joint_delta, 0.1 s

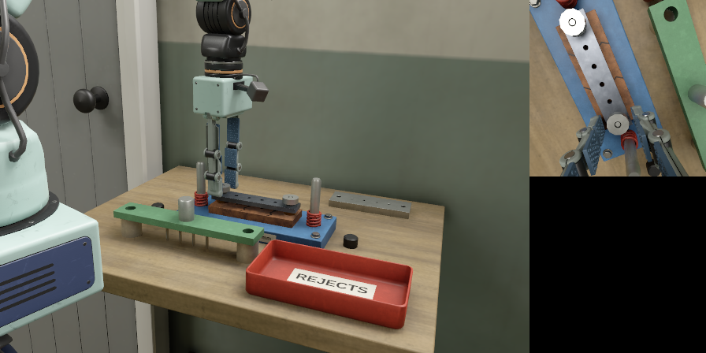R joints -14 25 -7 119 5 37 83, 443 58 81, 0 0 -100, -98 -18 0, 39. Torso joints 382. Base. Camera -134 -499 355, 74 59 -31, 63 -77 3

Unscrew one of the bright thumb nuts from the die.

R443502432503548502727500
